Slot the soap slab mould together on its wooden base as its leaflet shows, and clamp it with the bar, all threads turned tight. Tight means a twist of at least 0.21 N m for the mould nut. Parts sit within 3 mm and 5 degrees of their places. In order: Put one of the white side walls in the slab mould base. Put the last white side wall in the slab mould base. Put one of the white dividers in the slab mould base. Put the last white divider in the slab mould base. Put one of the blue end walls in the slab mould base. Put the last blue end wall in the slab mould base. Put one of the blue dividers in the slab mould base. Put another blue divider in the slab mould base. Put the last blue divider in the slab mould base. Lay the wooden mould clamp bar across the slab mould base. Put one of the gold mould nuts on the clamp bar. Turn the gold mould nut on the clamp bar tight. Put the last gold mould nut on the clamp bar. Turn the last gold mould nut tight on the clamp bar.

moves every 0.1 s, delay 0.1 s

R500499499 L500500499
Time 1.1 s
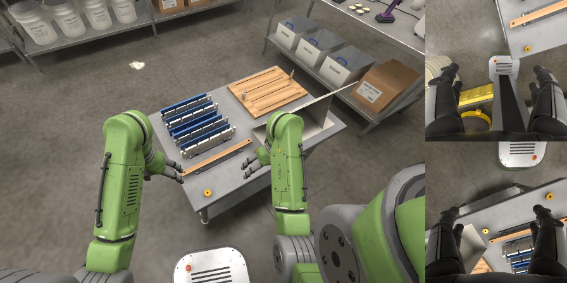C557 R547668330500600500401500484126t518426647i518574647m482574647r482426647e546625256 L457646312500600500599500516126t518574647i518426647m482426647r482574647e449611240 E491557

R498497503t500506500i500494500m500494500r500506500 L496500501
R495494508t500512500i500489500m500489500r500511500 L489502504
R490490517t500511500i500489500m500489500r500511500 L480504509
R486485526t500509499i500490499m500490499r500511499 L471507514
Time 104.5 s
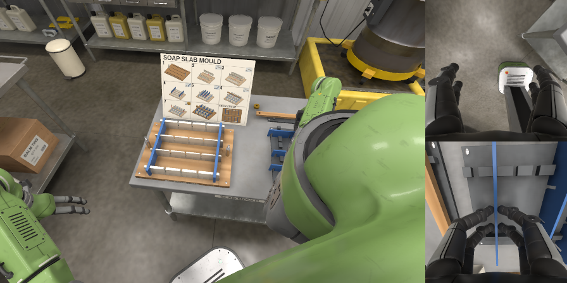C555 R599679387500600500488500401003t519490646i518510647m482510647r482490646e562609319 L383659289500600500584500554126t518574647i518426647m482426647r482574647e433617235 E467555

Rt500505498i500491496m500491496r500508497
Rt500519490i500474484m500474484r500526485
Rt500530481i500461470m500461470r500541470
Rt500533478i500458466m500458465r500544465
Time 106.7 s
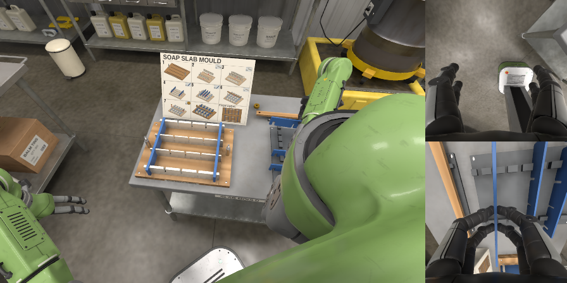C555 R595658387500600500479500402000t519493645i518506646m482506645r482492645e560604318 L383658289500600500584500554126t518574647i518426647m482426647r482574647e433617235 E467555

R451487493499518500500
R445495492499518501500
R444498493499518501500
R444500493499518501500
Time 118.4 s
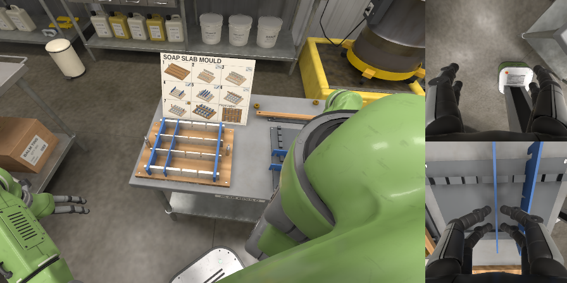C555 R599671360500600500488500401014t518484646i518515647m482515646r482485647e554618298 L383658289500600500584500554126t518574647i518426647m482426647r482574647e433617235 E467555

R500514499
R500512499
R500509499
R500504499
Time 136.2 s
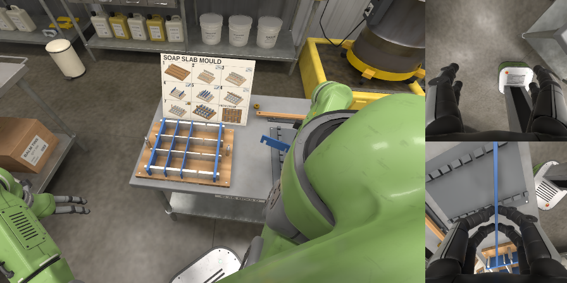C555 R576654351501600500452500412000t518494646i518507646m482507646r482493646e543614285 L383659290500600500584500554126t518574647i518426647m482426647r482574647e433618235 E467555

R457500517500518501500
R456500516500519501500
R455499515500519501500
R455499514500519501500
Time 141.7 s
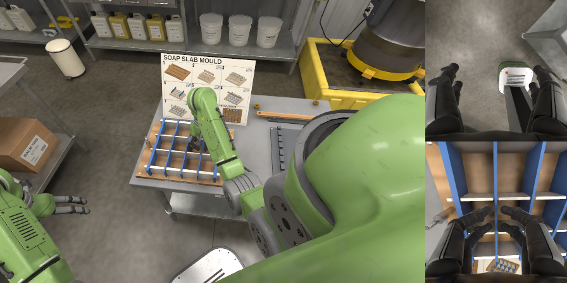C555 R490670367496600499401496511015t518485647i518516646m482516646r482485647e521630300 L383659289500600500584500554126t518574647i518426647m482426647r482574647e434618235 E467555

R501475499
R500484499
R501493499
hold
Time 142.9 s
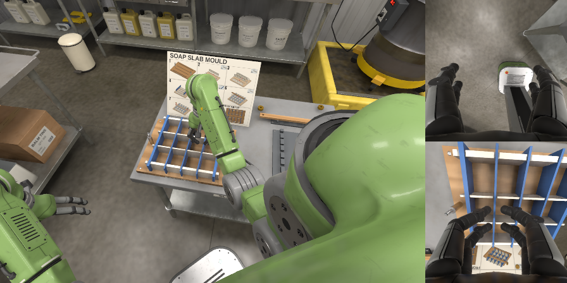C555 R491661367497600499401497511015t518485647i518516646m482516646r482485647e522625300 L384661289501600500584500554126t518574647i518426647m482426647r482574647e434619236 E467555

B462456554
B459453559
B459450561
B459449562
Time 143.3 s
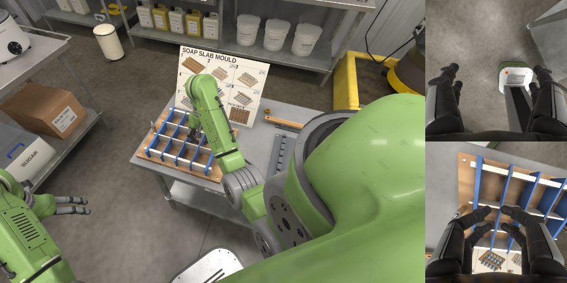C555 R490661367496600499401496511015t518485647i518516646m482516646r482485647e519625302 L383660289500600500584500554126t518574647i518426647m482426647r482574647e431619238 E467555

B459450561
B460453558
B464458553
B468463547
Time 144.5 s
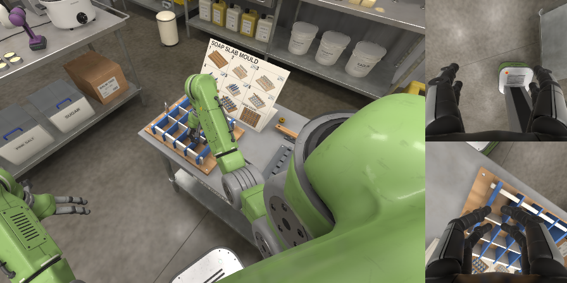C555 R490661367497600499401497511015t518485647i518516646m482516646r482485647e521625301 L383660289500600500584500554126t518574647i518426647m482426647r482574647e434619235 E467555

hold
hold
hold
hold
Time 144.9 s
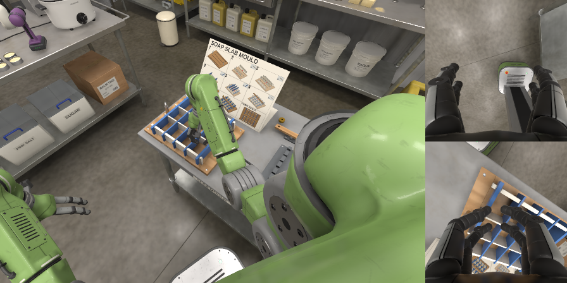C555 R489661367496600499401496511015t518485647i518516646m482516646r482485647e521625301 L383660289500600500584500554126t518574647i518426647m482426647r482574647e433619235 E467555

R508499500500498500500t500497500i500502500m500502500r500498500
R519499500500495500500t500492500i500508500m500508500r500492500
R533499501500492500500t500491500i500509500m500509500r500491500
R544499501501490500500
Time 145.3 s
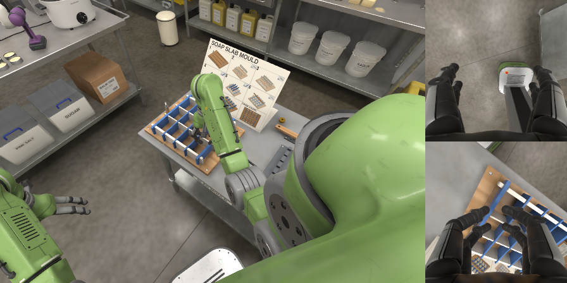C555 R495661367496600499400496506024t518480647i518520646m482520646r482481647e523624300 L383660289500600500584500554126t518574647i518426647m482426647r482574647e434619235 E467555

R551500502501488499500r500496500
R554500503500486499500
R556500503500486499500
R556500503500486499500
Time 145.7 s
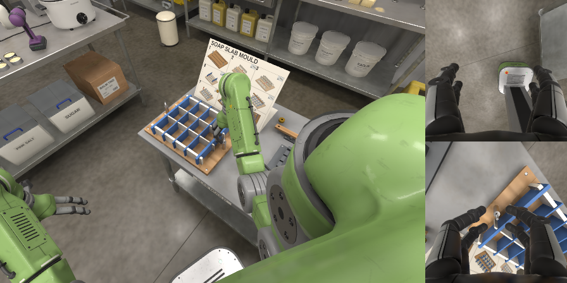C555 R517661369496600499401496487033t518475647i518525646m482525646r482475647e529623297 L383660289500600500584500554126t518574647i518426647m482426647r482574647e433619235 E467555

R555501503501486498500
R556501502501486498500
R556500502500486499500
R556499503500487499500
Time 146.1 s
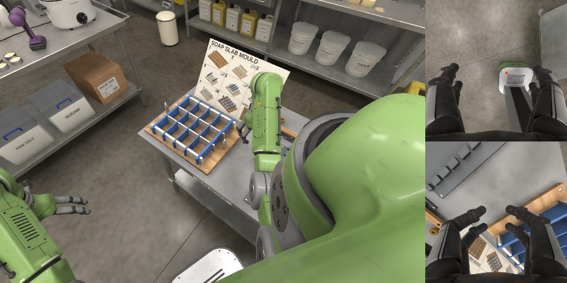C555 R542662370497600499406497466033t518475647i518525646m482525646r482475647e536621297 L383660289500600500584500554126t518574647i518426647m482426647r482574647e433619235 E467555

R555500503501487498500
R555500503501486498500
R555500503501486499500
R556499502501486499500
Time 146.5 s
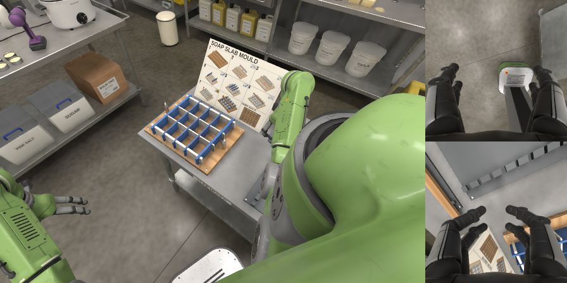C555 R566662371498600499415498447033t518475647i518525646m482525646r482475647e543618300 L383660289500600500584500554126t518574647i518426647m482426647r482574647e433619235 E467555

R556499502501486498500
R555499503501486498500
R555501503501487499500
R554502503501487499500
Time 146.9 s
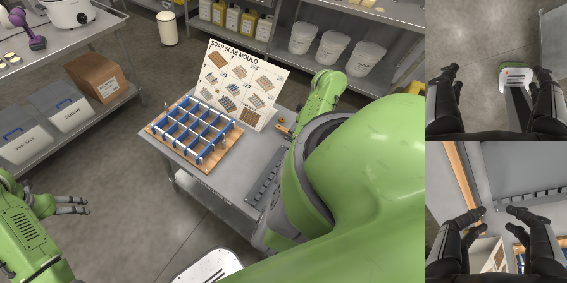C555 R593663373499600499430498429033t518475647i518525646m482525646r482475647e556613307 L383660289500600500584500554126t518574647i518426647m482426647r482574647e433619235 E467555

R550509502501491498500
R544517502501495498500
R529521501
R516521501501499499500
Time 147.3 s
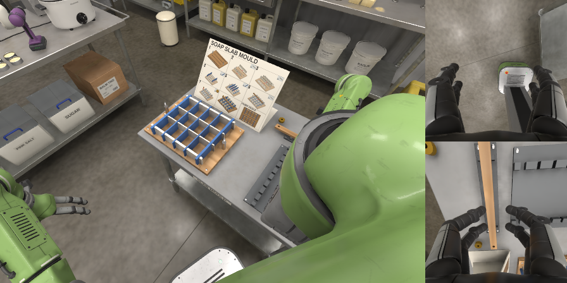C555 R612669374499600499437499422033t518475647i518525646m482525646r482475647e566611312 L383660289500600500584500554126t518574647i518426647m482426647r482574647e433619235 E467555

R506517500
R501511500
R500507499
R500504499
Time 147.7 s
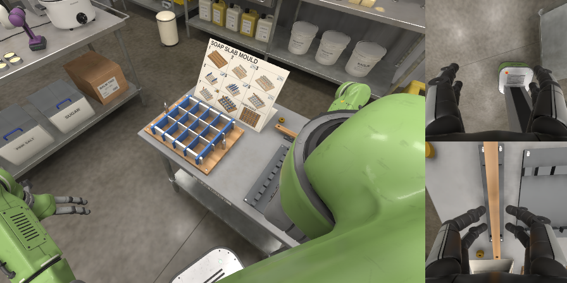C555 R614676374500600499438499422033t518475647i518525646m482525646r482475647e567613313 L383660289500600500584500554126t518574647i518426647m482426647r482574647e433619235 E467555

hold
hold
hold
R499505501e500508501
R498512502501499500500e500510502
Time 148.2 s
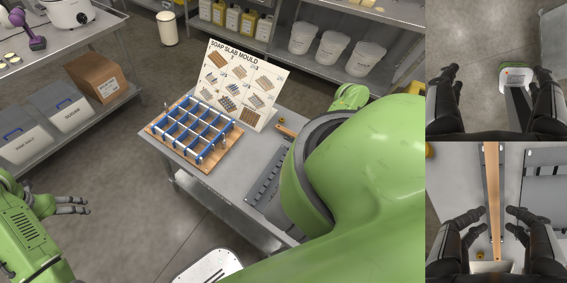C555 R614676374500600500437500422033t518475647i518525646m482525646r482475647e567613312 L383660289500600500584500554126t518574647i518426647m482426647r482574647e433619235 E467555

R498517502
R499517502
R499516500
R500512499
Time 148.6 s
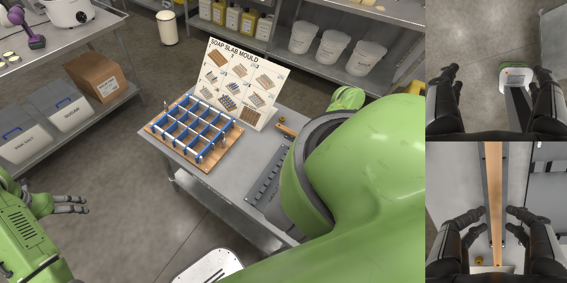C555 R613681376500600500438500421033t518475647i518525646m482525646r482475647e567615313 L383658289500600500584500554126t518574647i518426647m482426647r482574647e433618235 E467555

R500506498
R500501498
hold
Rt500503500i500498500m500498500r500503500
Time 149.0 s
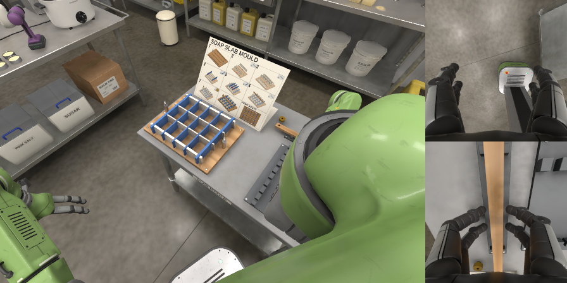C555 R613685376500600500438500421033t518475647i518525646m482525646r482475647e567616313 L383658289500600500584500554126t518574647i518426647m482426647r482574647e433618235 E467555

Rt500509500i500492500m500492500r500509500
Rt500503500i500498500m500498500r500502500
Rt500510497i500486496m500486496r500514496
Rt500521490i500469486m500469486r500531485
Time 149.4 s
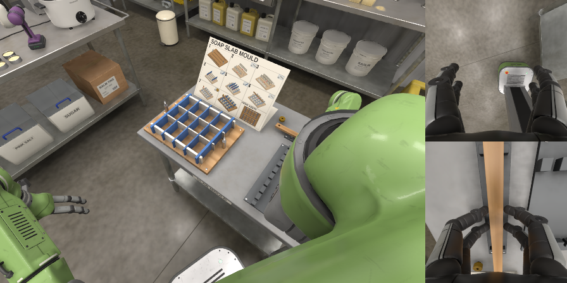C555 R613685376500600500438500421023t518481647i518520647m482521646r482480647e567616313 L383658289500600500584500554126t518574647i518426647m482426647r482574647e433618235 E467555

Rt500532482i500456473m500456473r500544472
Rt500533481i500456471m500456471r500544470
hold
Rm500457472
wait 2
R500490499
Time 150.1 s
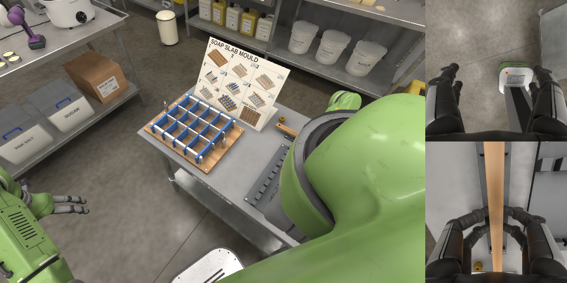C555 R613685375500600500438500421017t518484645i518517645m482517645r482484645e567616313 L383658289500600500584500554126t518574647i518426647m482426647r482574647e433618235 E467555

R500481499
R500469499
R498459498
R492453494
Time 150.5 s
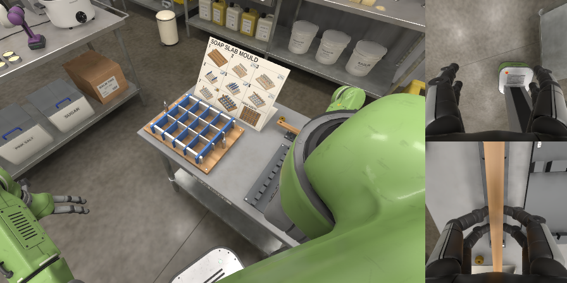C555 R613678375500600501438501421017t518484645i518517645m482517645r482484645e567614313 L383658289500600500584500554126t518574647i518426647m482426647r482574647e433618235 E467555

R484456488
R472470479
R461485473
R454495472
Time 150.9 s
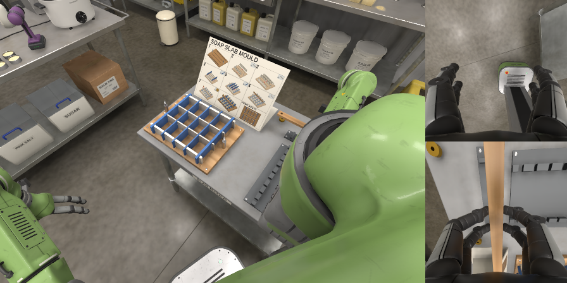C555 R606660371501600501438502421017t518484645i518517645m482517645r482484645e562612308 L383658289500600500584500554126t518574647i518426647m482426647r482574647e433618235 E467555

R451499475
R449501482
R448500488
R447500495
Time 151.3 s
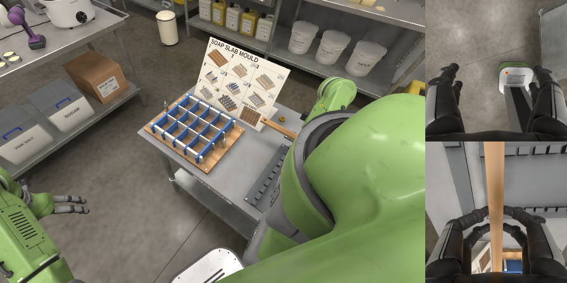C555 R586659361501600502438502422017t518484645i518517645m482517645r482484645e549617295 L383658289500600500584500554126t518574647i518426647m482426647r482574647e433618236 E467555

R446500502
R447500509
R448500515
R450500520
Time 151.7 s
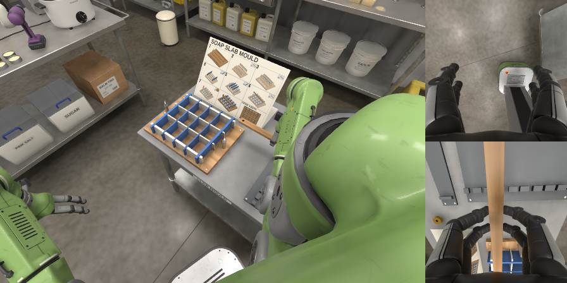C555 R563659362501600501438501421017t518484645i518517645m482517645r482484645e541619291 L383658289500600500584500554126t518574647i518426647m482426647r482574647e433618236 E467555

R451500522
R453499525
R454499527
R454499528
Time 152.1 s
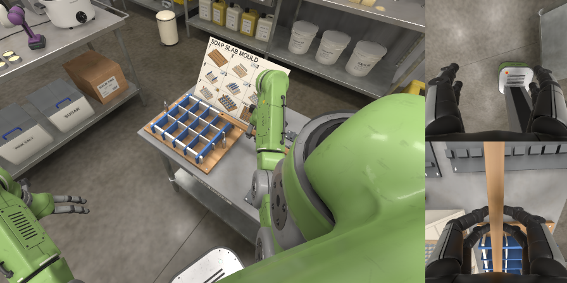C555 R540660373501600500438500421017t518484645i518517645m482517645r482484645e535619301 L383658289500600500584500554126t518574647i518426647m482426647r482574647e433618235 E467555

R455499529e485494529
R454499528e483491527
R454498527e481492527 Le499499501
R453498524
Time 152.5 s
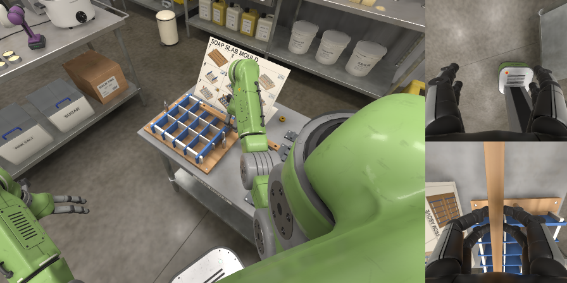C555 R522660385501600500438500421017t518484645i518517645m482517645r482484645e530616310 L383658289500600500584500554126t518574647i518426647m482426647r482574647e433618235 E467555

R451498521
R449498517
R448499513
R451500510
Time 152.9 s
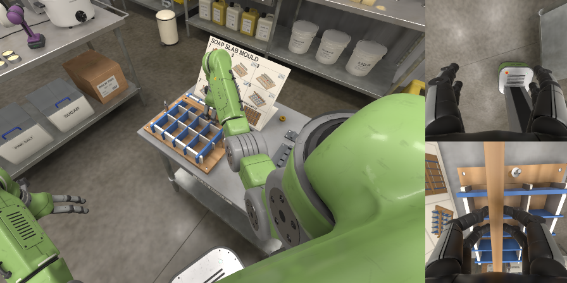C555 R499659395501600500438500421017t518484645i518517645m482517645r482484645e518610323 L383657289500600500584500554126t518574647i518426647m482426647r482574647e433617235 E467555

R454500508
R464502506
R475504503
R486507501
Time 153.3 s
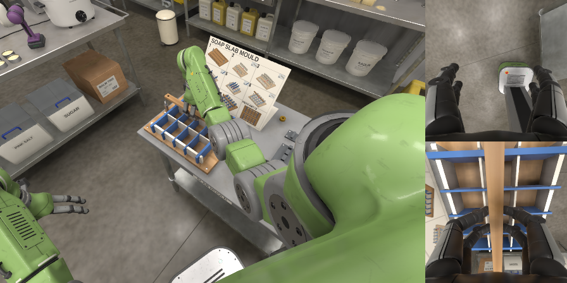C555 R483660399501600500438500421017t518484645i518517645m482517645r482484645e511607328 L383657289500600500584500554126t518574647i518426647m482426647r482574647e434617235 E467555

R494507500
R499506499
R501503499501500500500
R501501499
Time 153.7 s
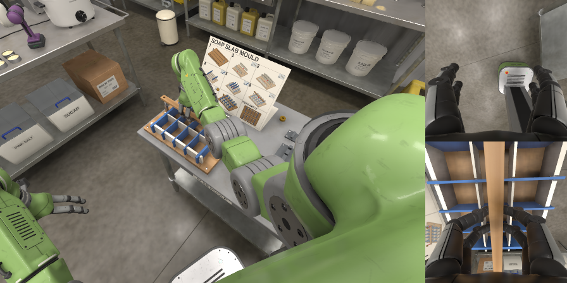C555 R478663399500600500438500421017t518484645i518517645m482517645r482484645e509607328 L383657289500600500584500554126t518574647i518426647m482426647r482574647e434617235 E467555

hold
R500499499
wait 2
R500499499
R499499500501499500500
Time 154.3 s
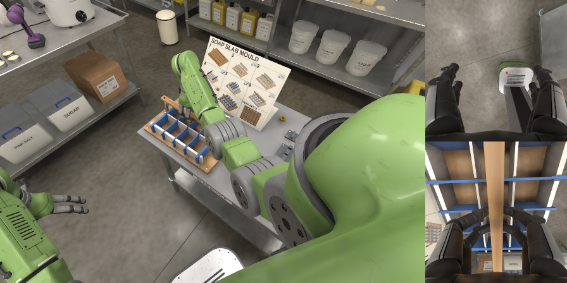C555 R478663399500600501438501421017t518484645i518517645m482517645r482484645e509608328 L383657289500600500584500554126t518574647i518426647m482426647r482574647e434617235 E467555

R499501500
R500503499
R501503499
R500503499
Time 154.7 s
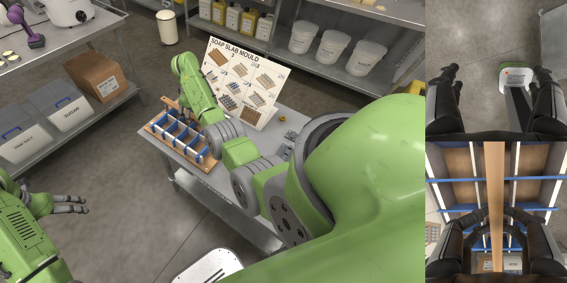C555 R478665400501600502439502421017t518484645i518517645m482517645r482484645e509608328 L383657289500600500584500554126t518574647i518426647m482426647r482574647e434617235 E467555

R500502498
R500501498
R501500498
R502500499
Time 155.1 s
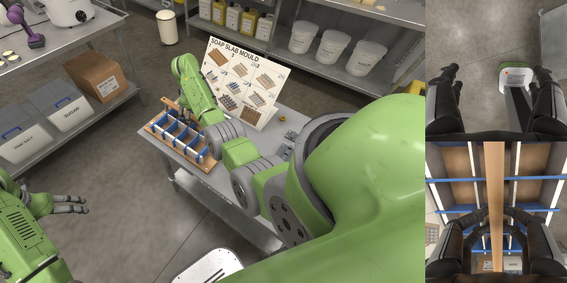C555 R478666400500600502439502421017t518484645i518517645m482517645r482484645e509608328 L383657289500600500584500554126t518574647i518426647m482426647r482574647e434617235 E467555

R502501500
R501501501
R500501499
R500501498
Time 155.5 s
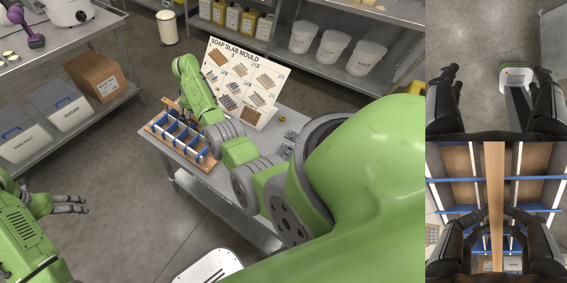C555 R478667400501600501439501421017t518484645i518517645m482517645r482484645e509608328 L383657289500600500584500554126t518574647i518426647m482426647r482574647e434617235 E467555

R500500498
hold
hold
R500503499
R500507499
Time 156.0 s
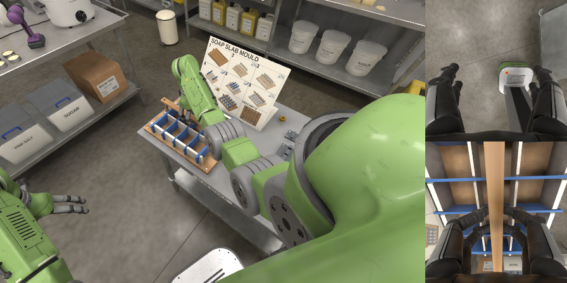C555 R478667400500600502439502421017t518484645i518517645m482517645r482484645e509609328 L383657289500600500584500554126t518574647i518426647m482426647r482574647e434617235 E467555

R501508499
R501507499
R501505499500500500500
R500503499
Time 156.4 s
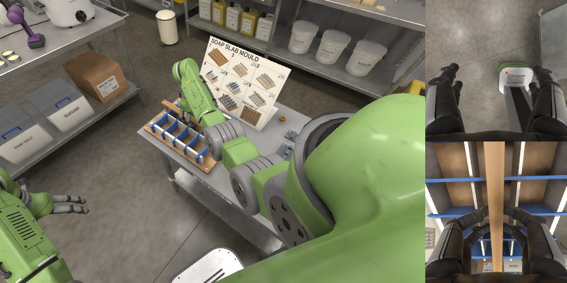C555 R478671400501600501439501421017t518484645i518517645m482517645r482484645e509610328 L383657289500600500584500554126t518574647i518426647m482426647r482574647e434617235 E467555

hold
hold
hold
R501500498t500517493i500475489m500475489r500525489
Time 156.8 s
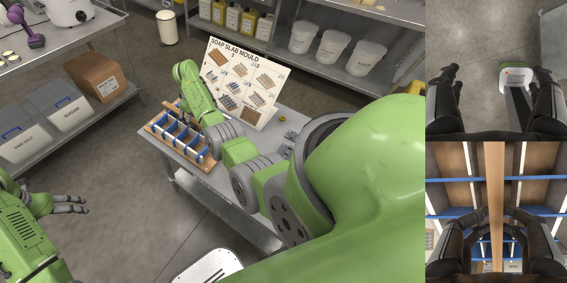C555 R478672400500600501439501421018t518483646i518517646m482517645r482483646e509610328 L383657289500600500584500554126t518574647i518426647m482426647r482574647e434617235 E467555

Rt500501500i500499500m500499500r500501500
Rt500499500i500501500m500501500r500499500
Rt500499500i500501500m500501500r500499500
Rt500499499i500501499m500501499r500499499
Rt500498500i500502500m500502500r500499500
Rt500497500i500503500m500503500r500497500
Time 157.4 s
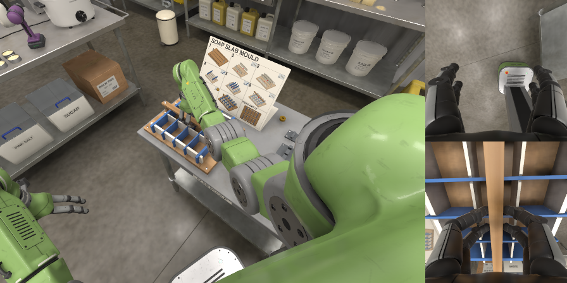C555 R478672400501600501439501421022t518481646i518520645m482520645r482481646e509610328 L383657289500600500584500554126t518574647i518426647m482426647r482574647e434617235 E467555

Rt500497500r500497500
Rt500498500r500497500
Rt500498500i500502500m500502500r500497500
Rt500498501i500502501m500502501
Ri500502501m500502501r500498501
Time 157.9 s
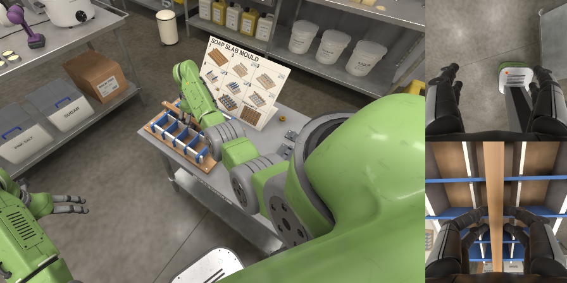C555 R478672400501600501439501421030t518477646i518523646m482523646r482477646e509610328 L383657289500600500584500554126t518574647i518426647m482426647r482574647e434617235 E467555

Rt500498501i500502501m500502501
Rt500499500
hold
R500494499
R500486499
R506478498501503500500
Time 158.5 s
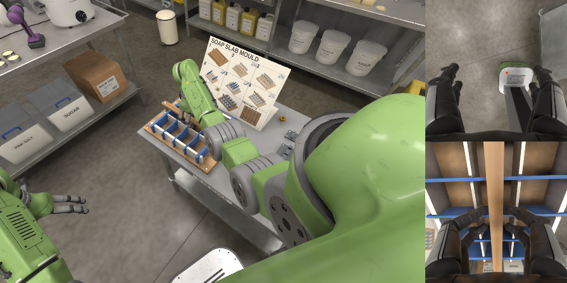C555 R478670400500600501439501421033t518475646i518525647m482525647r482475647e509610328 L383657289500600500584500554126t518574647i518426647m482426647r482574647e434617235 E467555

R515471497503509499500
R529475495505514499500t500497500i500503500m500503500r500497500
R544486494506516499500
R553495493506518499500t500498500
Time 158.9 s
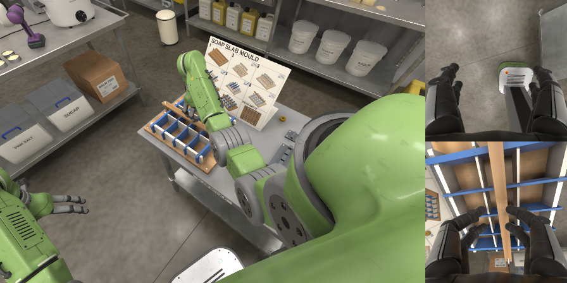C555 R487660399502600507428506431036t518474646i518526647m482526647r482474647e513611325 L383657289500600500584500554126t518574647i518426647m482426647r482574647e434617235 E467555

R556499493506518499500
R556500493507518499500
R556501493507518498500
R555501493506518498500
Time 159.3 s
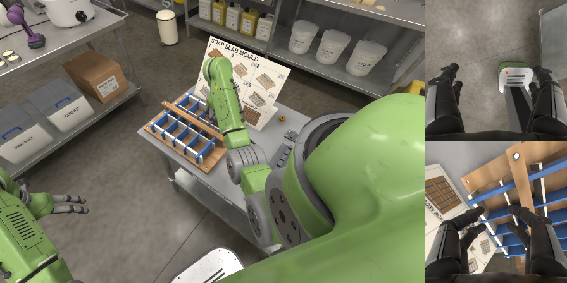C555 R510659396505598517412513454039t518472647i518527647m482527647r482472647e523620315 L383657289500600500584500554126t518574647i518426647m482426647r482574647e433617235 E467555

R555500493506518499500
R555500493507519499500
R555500493507518498500
R555500493507518498500
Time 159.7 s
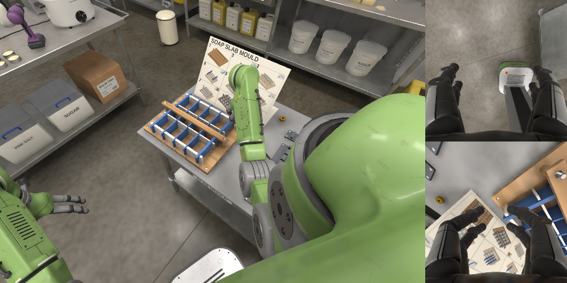C555 R537660394513596525403518484039t518472647i518527647m482527647r482472647e533627306 L383657289500600500584500554126t518574647i518426647m482426647r482574647e433617235 E467555

R554500493507518499500
R554500493506518499500
R554500493507518498500
R554500493507518498500
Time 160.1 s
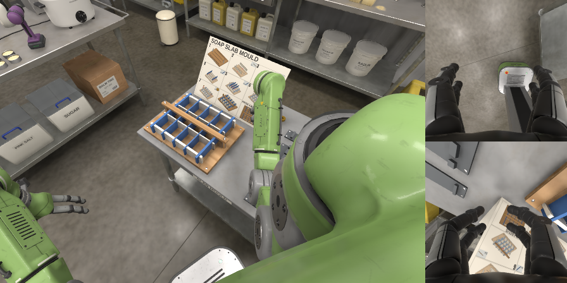C555 R559660392521593530402519509039t518472647i518528647m482528647r482472647e537629302 L383657289500600500584500554126t518574647i518426647m482426647r482574647e433617235 E467555

R554499493507518498500
R554499494507518499500
R553499494507517499500
R553500493507518498500
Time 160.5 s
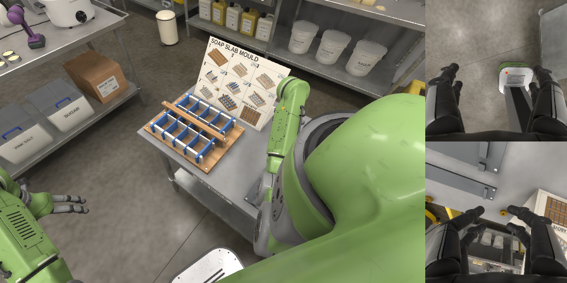C555 R583660389530590532409517537039t518472647i518528647m482528647r482472647e543631300 L383657289500600500584500554126t518574647i518426647m482426647r482574647e433617235 E467555

R553500493507518498500
R553499494507518498500
R554499494507518498500
R554499494507518499500
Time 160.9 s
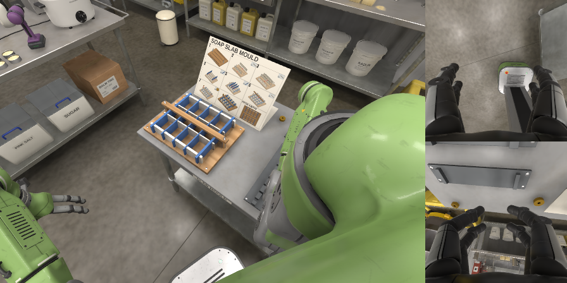C555 R609660386542585531425513564039t518472647i518528647m482528647r482472647e551631301 L383657289500600500584500554126t518574647i518426647m482426647r482574647e433617235 E467555

R553499493507517499500
R553499493507517498500
R553499494508518498500
R553500494508518499500
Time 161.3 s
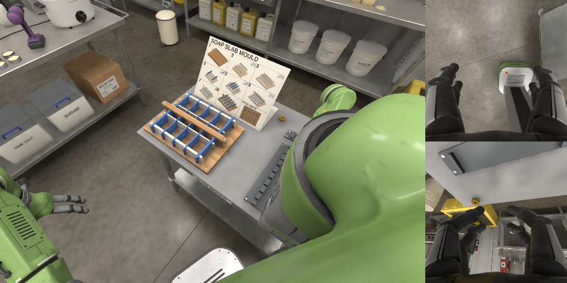C555 R633660384551582528445506583039t518472647i518528647m482528647r482472647e559629305 L383657289500600500584500554126t518574647i518426647m482426647r482574647e433617235 E467555

R553501494507518499500
R549508495505514499500
R543518496503506499500
R532525496
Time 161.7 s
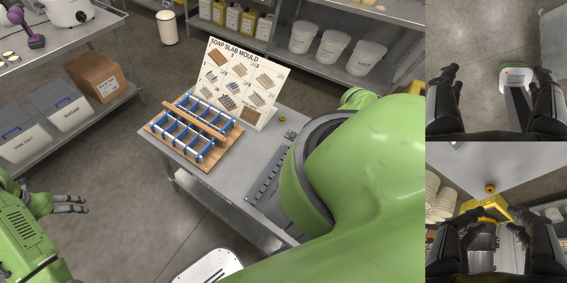C555 R653663382556580523462500592039t518472647i518528647m482528647r482472647e567625308 L383657289500600500584500554126t518574647i518426647m482426647r482574647e433617235 E467555

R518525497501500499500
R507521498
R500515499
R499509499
